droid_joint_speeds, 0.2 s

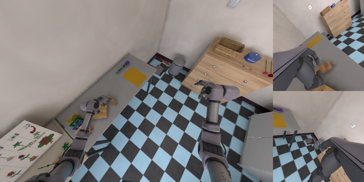R joints 24 25 91 25 -78 1, 592 -425 1120, 0 0 -100, 100 0 0, 96, tips 15 -12 123, 26 105 124, 5 106 125, -16 106 122, -40 102 103. L joints -1 18 91 42 -55 -37, 468 322 909, 6 -4 -100, -86 50 -7, 6, tips 15 -31 109, 22 -61 109, 5 -43 74, -11 -40 66, -27 -38 59. Torso joints 656. Base. Camera 222 8 1748, 44 6 -90, 13 -99 0

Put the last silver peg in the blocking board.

[0.00, 0.00, 0.00, 0.00, 0.00, 0.00, 0.00, 0.000, 0.000, 0.000, 0.000, 0.000, 0.000, 0.000, 0.000, 0.000, 0.000, 0.000, 0.000, 0.000, 0.000, 0.000, 0.43, -0.37, -0.40, -0.31, -0.08, -0.08, 0.94, 0.000, 0.000, 0.000, 0.000, 0.000, 0.000, 0.000, 0.000, 0.000, 0.000, 0.000, 0.000, 0.000, 0.000, 0.000, 0.000, 0.000, 0.000, 0.00]
